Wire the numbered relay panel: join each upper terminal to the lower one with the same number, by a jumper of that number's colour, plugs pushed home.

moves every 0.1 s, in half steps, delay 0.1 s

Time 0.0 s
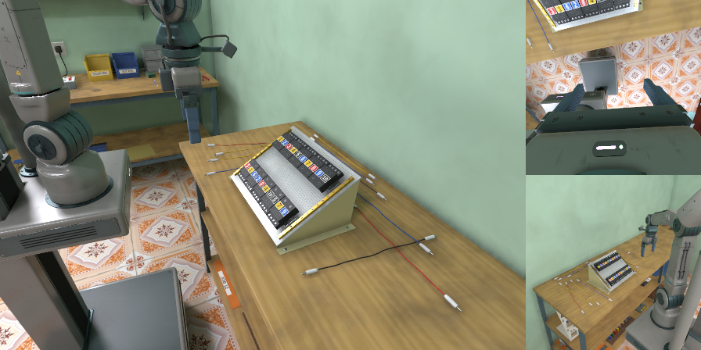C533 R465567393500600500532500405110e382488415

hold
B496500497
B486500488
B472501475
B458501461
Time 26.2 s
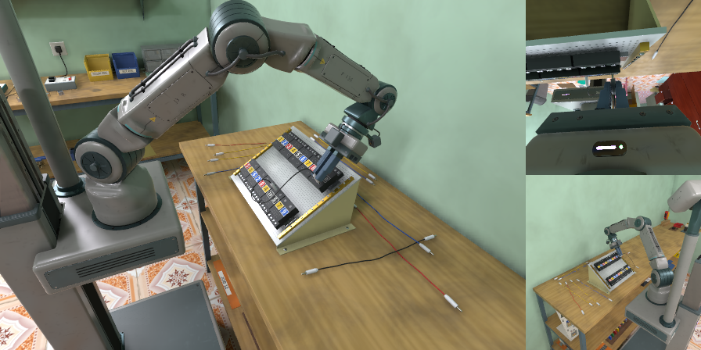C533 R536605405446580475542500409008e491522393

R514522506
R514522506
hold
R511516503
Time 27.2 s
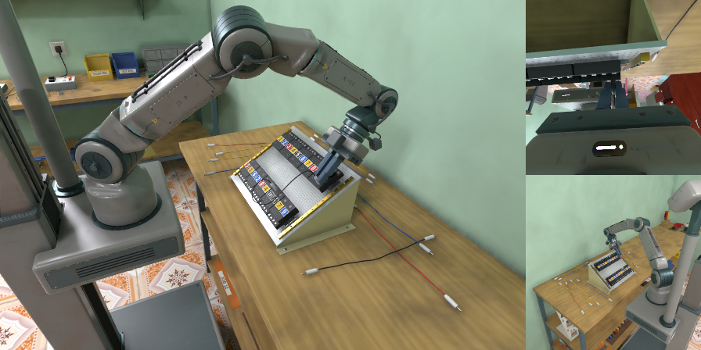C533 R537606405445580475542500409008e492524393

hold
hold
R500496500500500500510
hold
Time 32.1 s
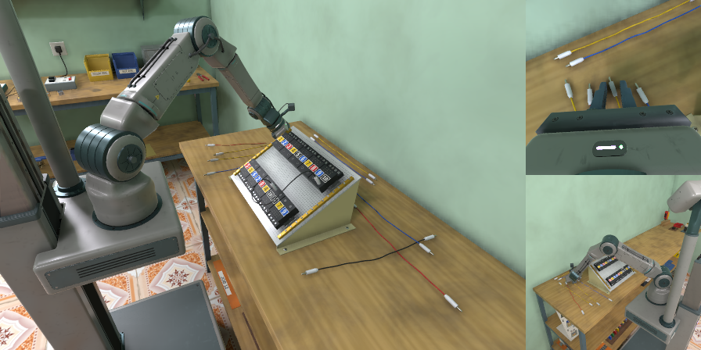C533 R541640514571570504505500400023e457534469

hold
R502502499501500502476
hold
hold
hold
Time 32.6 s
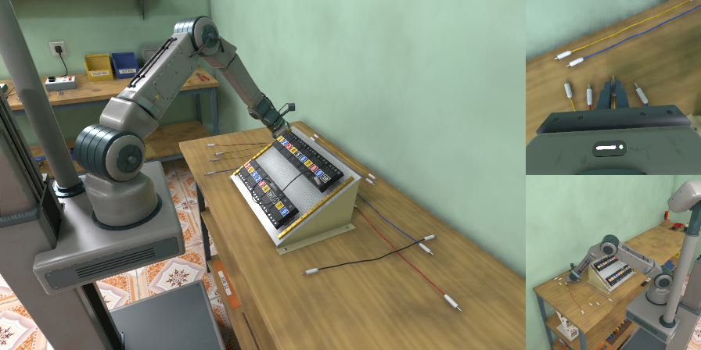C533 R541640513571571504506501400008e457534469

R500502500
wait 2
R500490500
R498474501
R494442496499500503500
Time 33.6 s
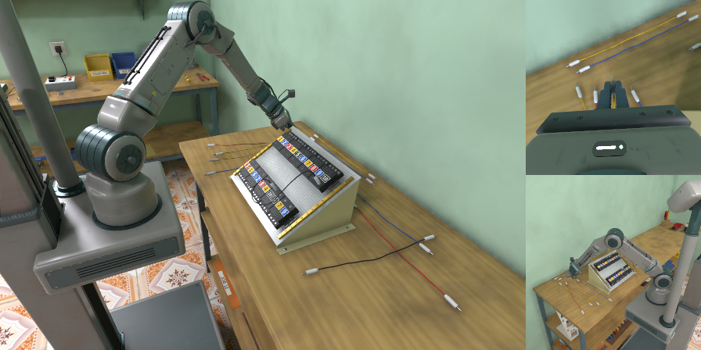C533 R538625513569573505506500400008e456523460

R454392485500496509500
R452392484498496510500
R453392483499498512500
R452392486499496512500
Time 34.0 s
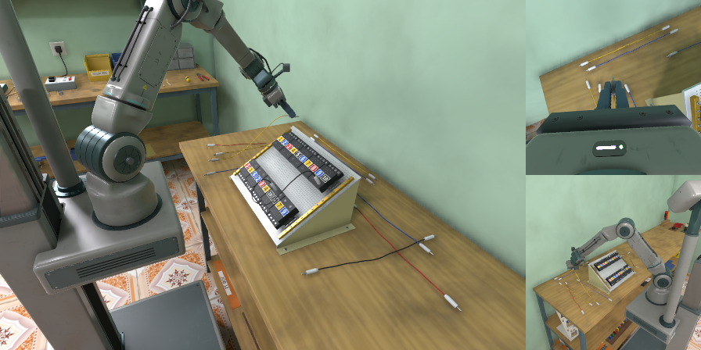C533 R529603510564576506509501400008e451508446

R452392486499496512500
R452392484497496513500
R452392484497496513500
R455392483497496513500
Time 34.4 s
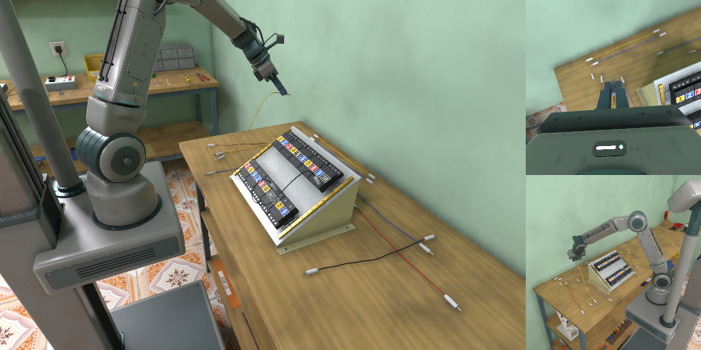C533 R520581507558581507512501401008e444499433

R456392480498496514500
R461396468498496514500
R468400456498494514500
R482406438497494513500
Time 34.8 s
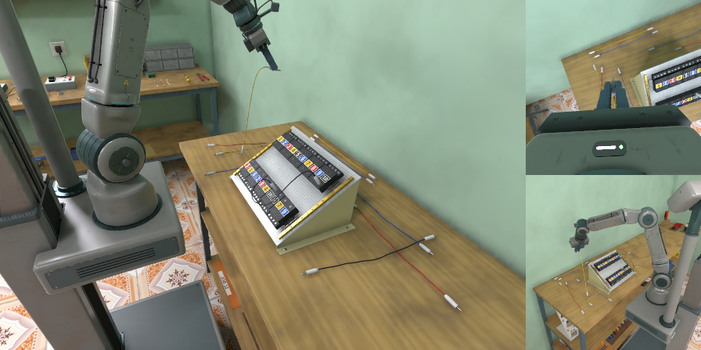C533 R511560502550586508515501401008e438493423

R495416424498496514500
R506430411498496514500
R515440402497494515500
R522450394497494515500
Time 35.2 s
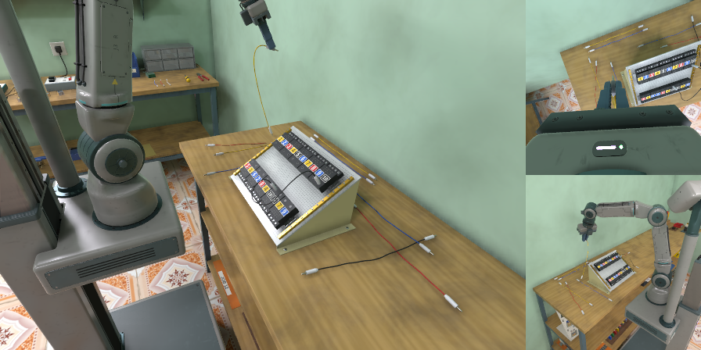C533 R509542488541591509519501402008e432490412

R529458393497494515500
R534466391497496515500
R537472391496494513500
R537476391496494513500
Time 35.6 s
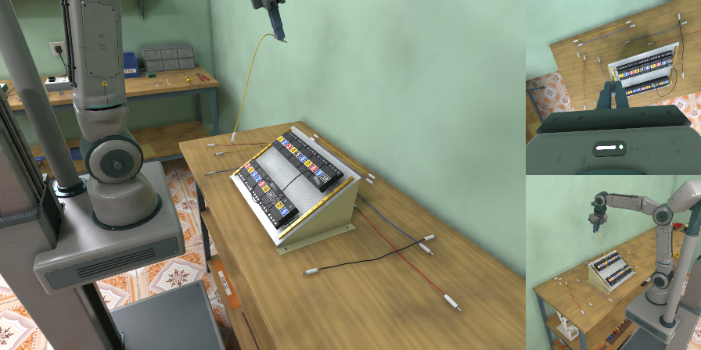C533 R515533467531595508523501403008e429489406

R538476391497494515500
R538476391497494515500
R540476390497494515500
R537478389494494514500
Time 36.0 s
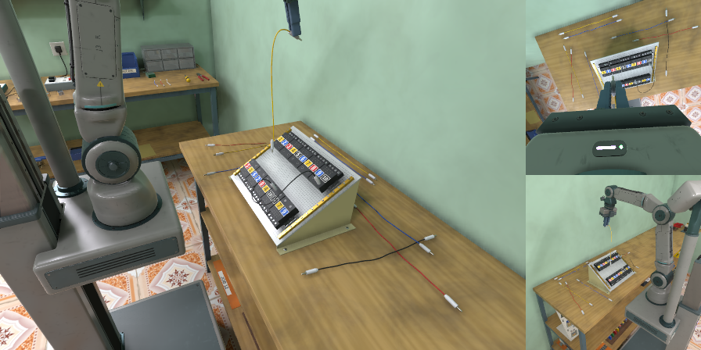C533 R523528445521597507527502404008e432489404

R537480389494496514500
R535488388496496513500
R534496386496494513500
R531508385496494513500
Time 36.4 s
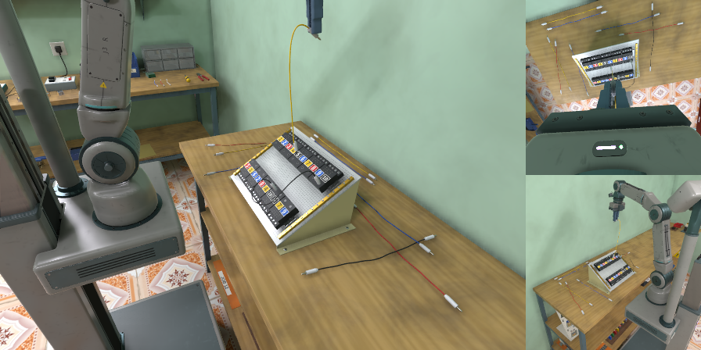C533 R530524423511599505530501405008e440491403

R529518386496494513500
R526528388496496513500
R523534387495496512500
R522542390495496512500
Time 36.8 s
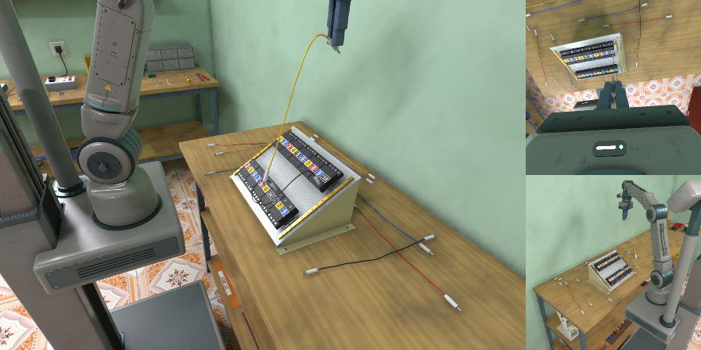C533 R536527400502600503534502406008e451494400

R519546392495494512500
R518552394495494512500
R516556395495496512500e542522463
R514560396495496512500
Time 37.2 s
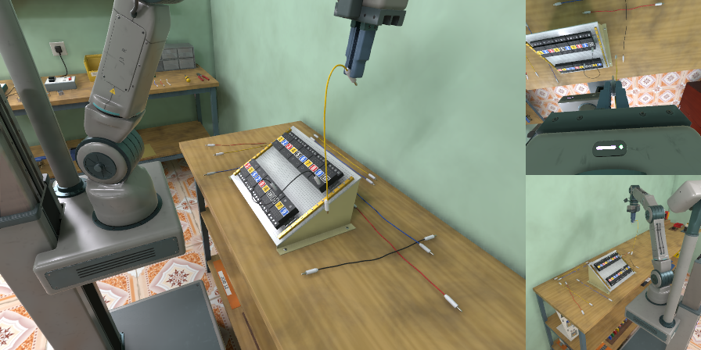C533 R541537378493600499537502407008e460498395

R514562396494496510500
R513562399496496509500
R514560401496496509500
R515562398496496509500
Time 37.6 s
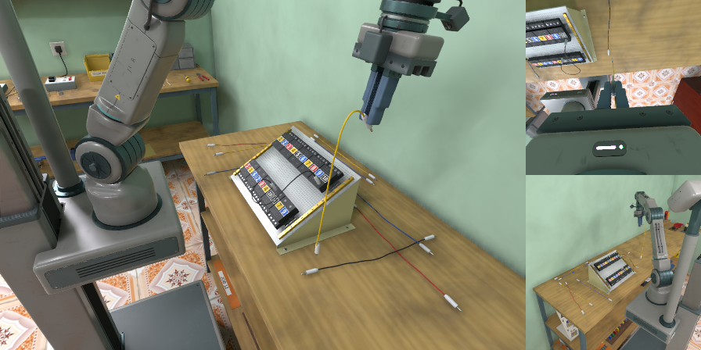C533 R544549357486599496540502408008e469503387

R515562398495496507500
R513564399496496506500
R509564408496498506500
R499572440497498504500
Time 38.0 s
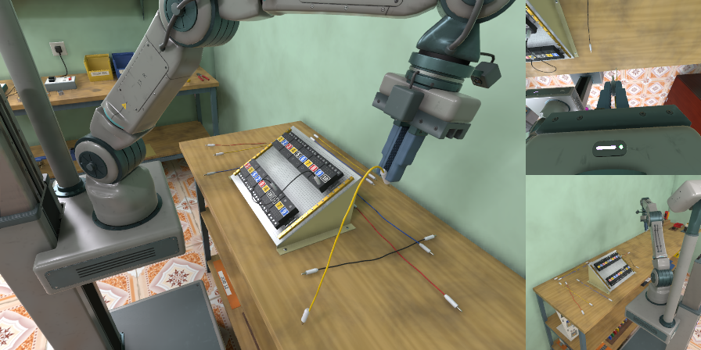C533 R547561337481598493542502409008e479512378

R485574483497498504500
R466562540
R457548578
R451534602
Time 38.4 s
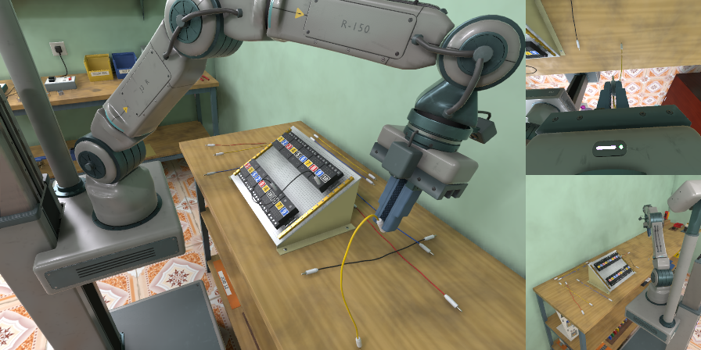C533 R544576331478597492543502410008e479513377

R448526605
R447526603
R446530602
R445536598
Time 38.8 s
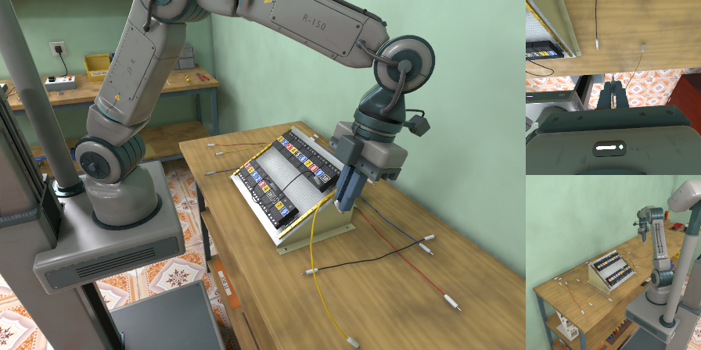C533 R534582351478597491543501410008e467502387

R446540588
R464530557
hold
hold
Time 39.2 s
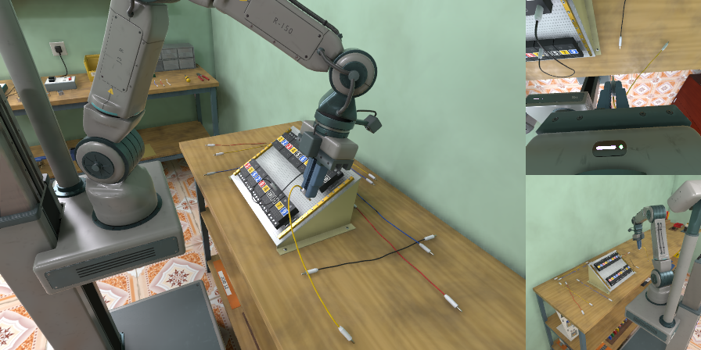C533 R524589368478597491543501410008e458497394

hold
hold
hold
R478520536
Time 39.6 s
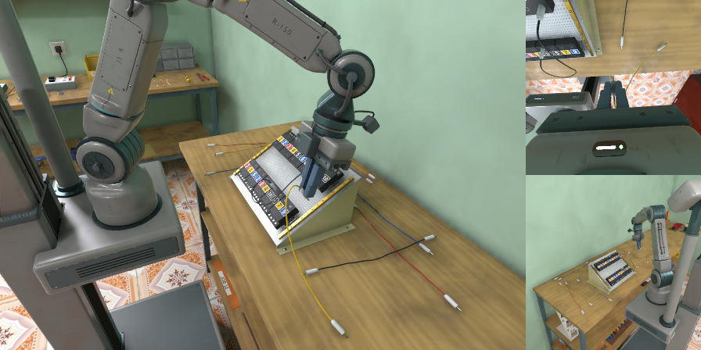C533 R523590368478597491543502410008e458497394

R459540573
R447552599
R453550598
R464554597
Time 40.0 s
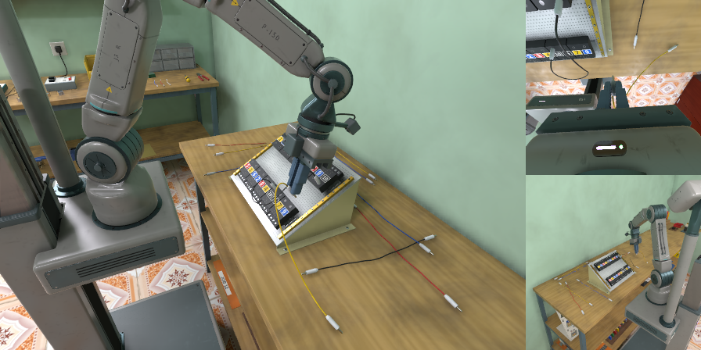C533 R517596380478597491543501410008e454495397

R475556591
R493560573
R509560552
R516546528
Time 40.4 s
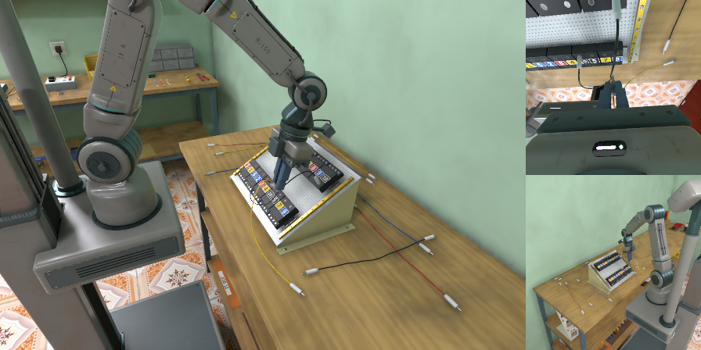C533 R511607398478597491543501410008e455495402

R514530513
R508512503
hold
hold
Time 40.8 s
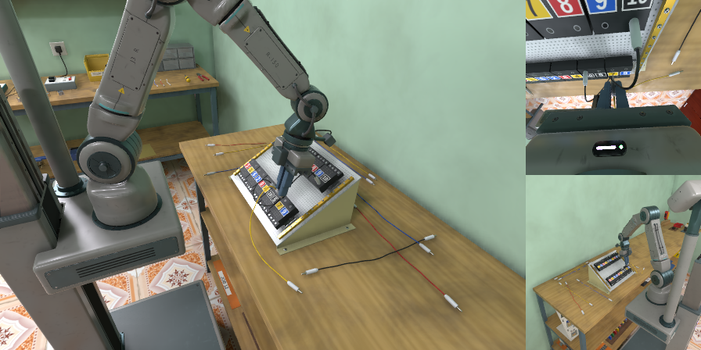C533 R514614402478597491543502410008e461498404

hold
R500500500
hold
R504506503499500498500
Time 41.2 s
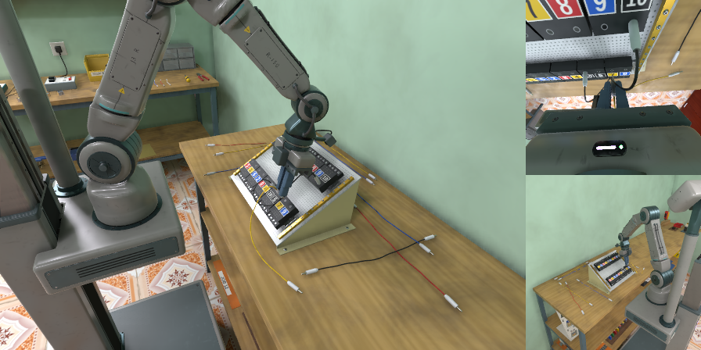C533 R514614402478597491543502410008e461498403

R505510504
R505510504
R505508504
R506508504
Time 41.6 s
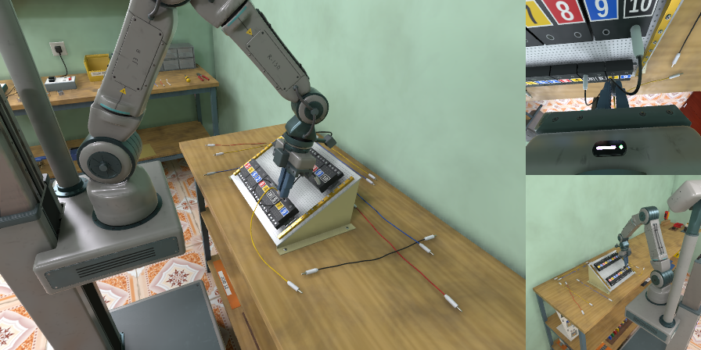C533 R515616402479597491543501410008e462499404

R508512503
R511516503
R512520505
R513520507
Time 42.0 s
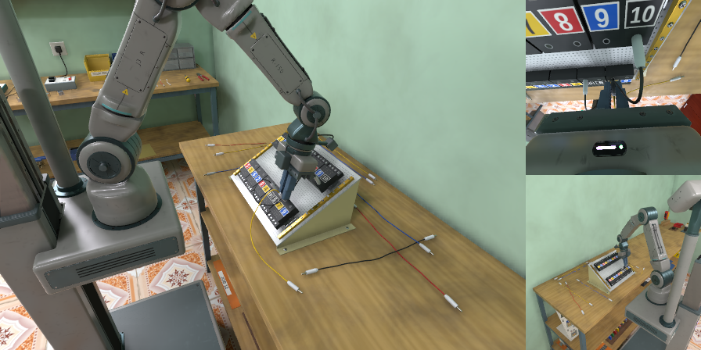C533 R516618403478597491543501410008e465500404

R514520506
R512518505
R511516503501500497500
hold
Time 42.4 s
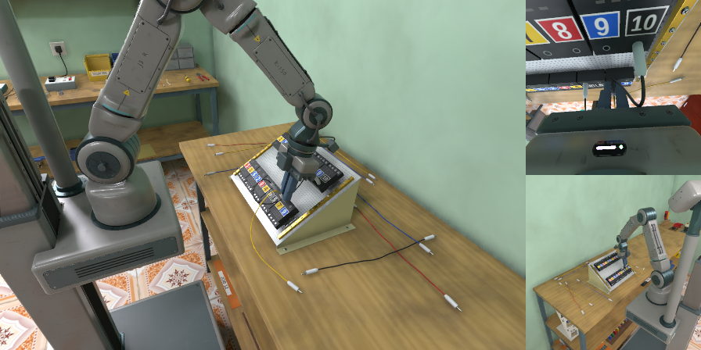C533 R516619403477597490543501410008e467502405

hold
R505508502
R500500500
R500498500
